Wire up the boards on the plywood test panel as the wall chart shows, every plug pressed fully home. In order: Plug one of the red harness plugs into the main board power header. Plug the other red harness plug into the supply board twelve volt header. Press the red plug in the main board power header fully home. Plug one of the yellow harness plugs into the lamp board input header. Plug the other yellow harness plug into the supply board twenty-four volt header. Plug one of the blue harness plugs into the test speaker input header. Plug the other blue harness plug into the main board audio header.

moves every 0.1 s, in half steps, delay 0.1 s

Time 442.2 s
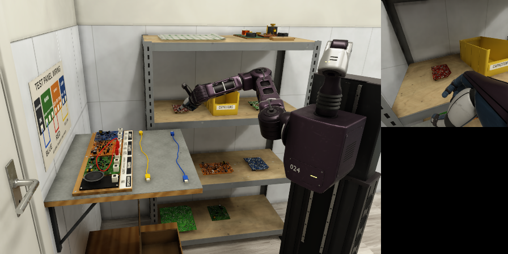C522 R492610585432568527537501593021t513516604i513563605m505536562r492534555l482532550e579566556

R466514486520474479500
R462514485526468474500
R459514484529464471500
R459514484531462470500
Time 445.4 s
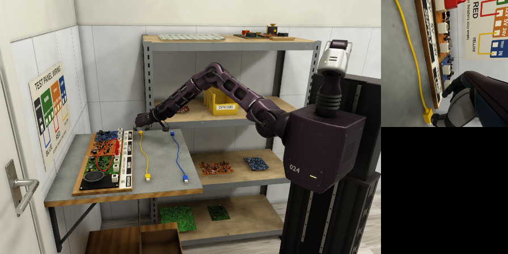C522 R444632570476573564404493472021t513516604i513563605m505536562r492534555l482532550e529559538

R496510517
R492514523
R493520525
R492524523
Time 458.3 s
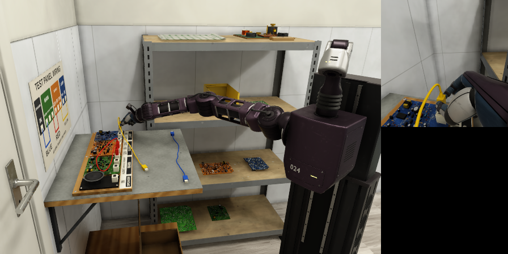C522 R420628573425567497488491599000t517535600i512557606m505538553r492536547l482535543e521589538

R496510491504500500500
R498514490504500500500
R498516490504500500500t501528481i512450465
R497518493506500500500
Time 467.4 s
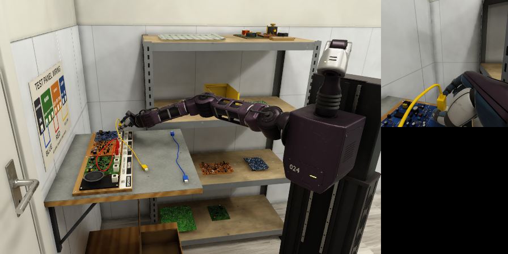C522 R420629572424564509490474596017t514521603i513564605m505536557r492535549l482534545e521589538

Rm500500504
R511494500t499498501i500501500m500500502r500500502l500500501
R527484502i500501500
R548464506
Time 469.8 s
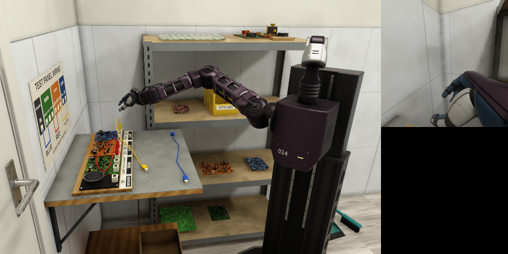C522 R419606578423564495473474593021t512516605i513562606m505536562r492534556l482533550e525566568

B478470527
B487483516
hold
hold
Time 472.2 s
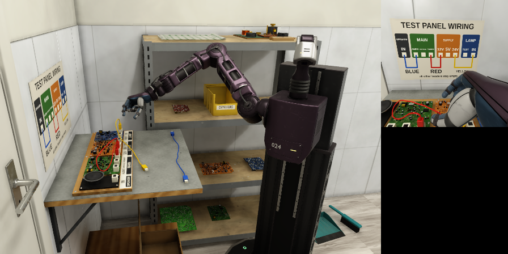C522 R443598523478573435402484514021t512516605i513562606m505536562r492534556l482533550e531544575

R538574428500442489500
R529596443501444491500
R522608454499446492500
R516600465500456494500
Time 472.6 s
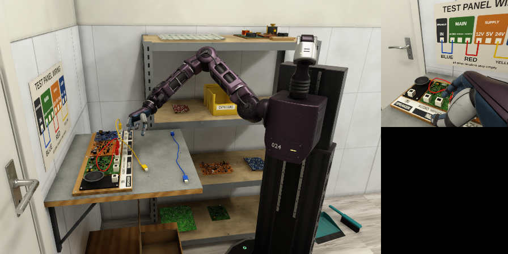C522 R451614509510573433404490475021t512516605i513562606m505536562r492534556l482533550e521548571

R514584471500468496500
R512564478501480497500
R511544485502488499500
R507522491
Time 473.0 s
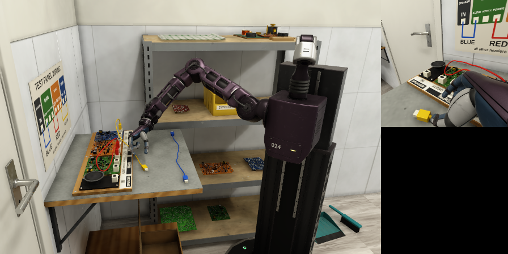C522 R454630504526573437411493455021t512516605i513562606m505536562r492534556l482533550e510560568

R503508497500498500500
R501500497
hold
hold
hold
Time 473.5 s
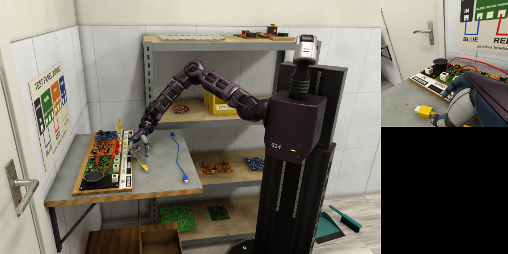C522 R455632504527573437412493454021t512516605i513562606m505536562r492534556l482533550e509562568

hold
hold
R499500498
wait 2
R502498499
hold
R503500497
R506506489
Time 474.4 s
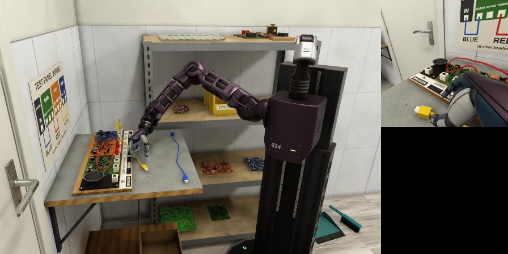C522 R454632504527573437412493454021t512516605i513562606m505536562r492534556l482533550e508562568

R510510481
R513514473
R513520473
R512526476
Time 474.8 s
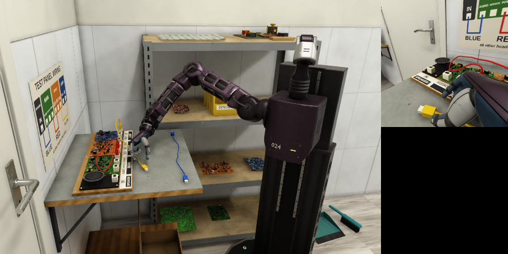C522 R456634501527573437412493454021t512516605i513562606m505536562r492534556l482533550e508563568

R510526481
R506522489
R504514494
R501506497
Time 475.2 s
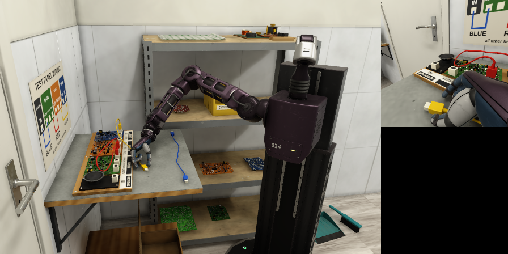C522 R458639497527573437412493454021t512516605i513562606m505536562r492534556l482533550e506568568

hold
hold
Rt499505500i500494500
R501504497
Ri500494500
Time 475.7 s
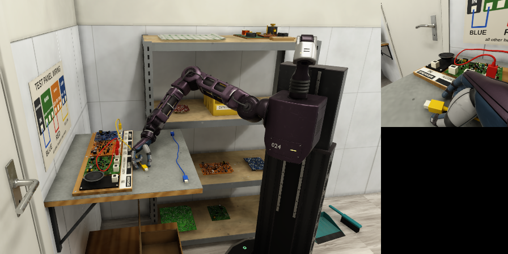C522 R458639497527573437412493454020t514516605i513562606m505536562r492534556l482533550e506568568

Rt498506500i500493500
Rt498506500i500494500
Rt498507500i500493500
Rt498508499i501493499
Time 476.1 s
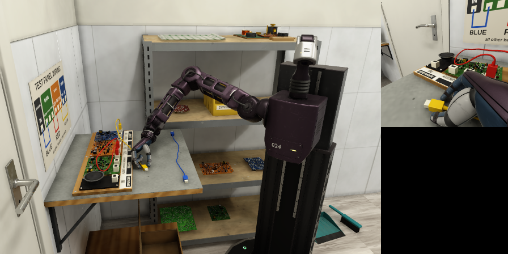C522 R458639497527573437412493454014t514518605i513553606m505536562r492534556l482533550e506568568

Rt498508499i501493500
Rt498509499i501494500
Rt498507498i501497498
Rt498511497i501492496m500500499r500500498l500500498
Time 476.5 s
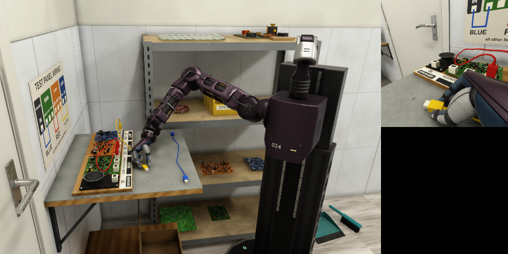C522 R458639497527573437412493454008t515521606i513548607m505536562r492534556l482533550e506568568

Rt499515495i502488494m500500497l501500498
Rr500500497
Rt499515496m500500497l501500498
Rm500500497r500500498
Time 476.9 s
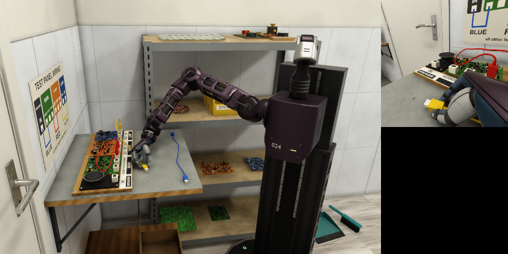C522 R458639497527573437412493454007t515523605i514547605m505536559r492534553l483533548e506569568

Rr500500498l500500498
Rm500500497r500500498l500500498
hold
Rm500500497r500500498l500500498
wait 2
R499484498m500501499r500501498l500501499
R498464501501500502500
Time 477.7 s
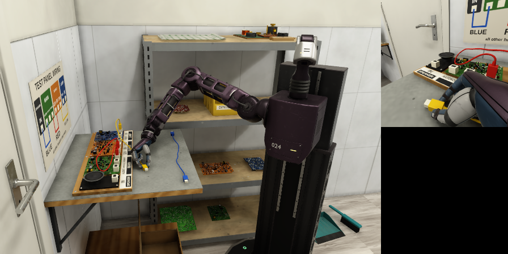C522 R458639497527573437412493454007t515523605i514547605m505537554r492534550l482533544e506569568

R499442503507494512500t500512497i502490497m500501499l500501499
R496432506512486523500t500508498i501493498r499501499l500501499
R489430515518478534500t500507498i501494498m500500501r499501500l500501500e520452496
R481436527521472541500m500499502r499501501l500500501
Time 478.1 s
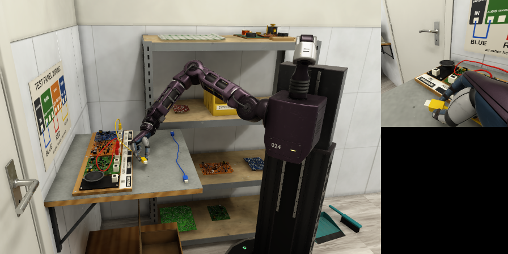C522 R457630498524577441414488450007t514523605i514548606m505538553r492535548l482534543e509560567

R477450538523470545500
R474470541524470542500t500507499m500500502
R471482544525470544500
R471488544522472543500
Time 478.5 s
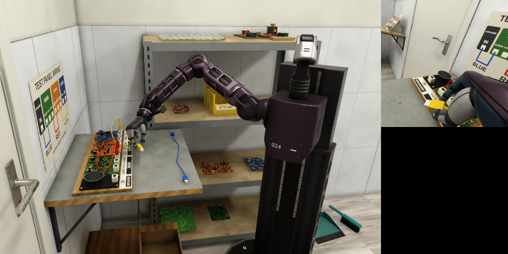C522 R452620505509590458432475431007t514523605i513548605m505537555r491536549l482534544e513554567

R471490546523472545500
R473492544525472544500
R473494544525470544500t501507498r500499501l500500501
R473494544523470545500
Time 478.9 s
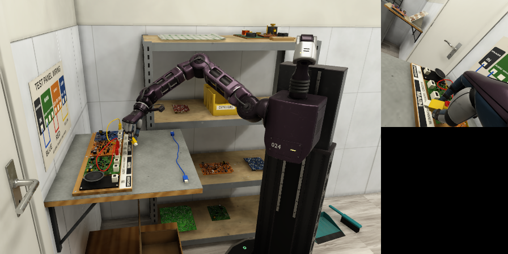C522 R445618515487595473457470415008t514523605i513548605m506537556r491536549l482534544e514555570

R473494544523470545500
R473494544525472544500
R471494546525472544500
R468496550525472544500
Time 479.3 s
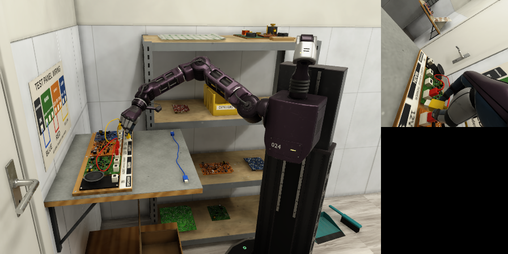C522 R438617525462591483485475404008t514523605i513548605m506537556r491535550l481534545e515559573

R466496555525472544500
R464498556524472542500
R467508552520474537500
R471518544517480532500
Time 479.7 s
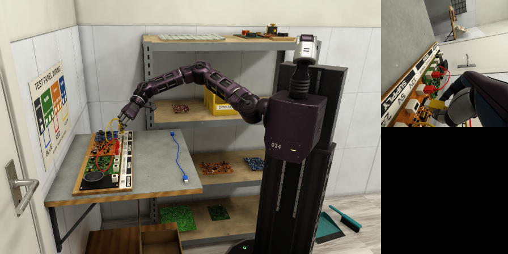C522 R430616536438578486510491401008t514523605i513548605m506537556r491535550l481534545e515564576

R482528529510488520500
R491532515506494508500
R497522503
hold
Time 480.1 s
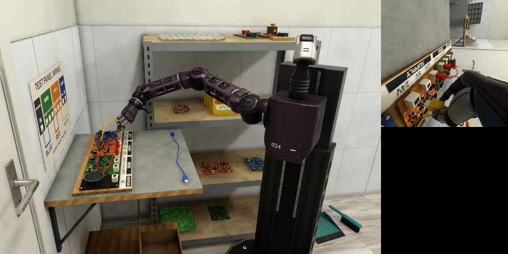C522 R425621543429568485522501402008t514523605i513548605m506537556r491535550l481534545e513571576

hold
hold
R504506500494502500500
R505512502487502501500
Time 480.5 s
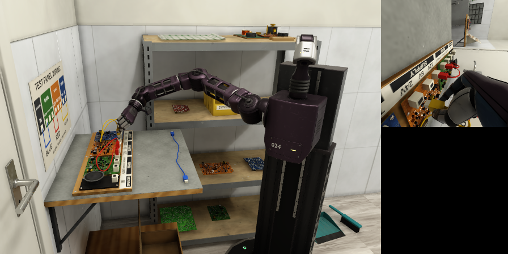C522 R425622543429569485521501402008t514523605i513548605m506537556r491535550l481534545e513572576

R505510502490502502500
hold
R501500497500500500500
hold
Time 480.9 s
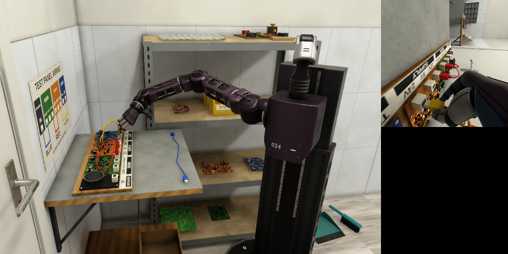C522 R426624544428567482520496402008t514523605i513548605m506537556r491535550l481534545e514574577

hold
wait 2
R501502497
R501506497
R501508497498498501500
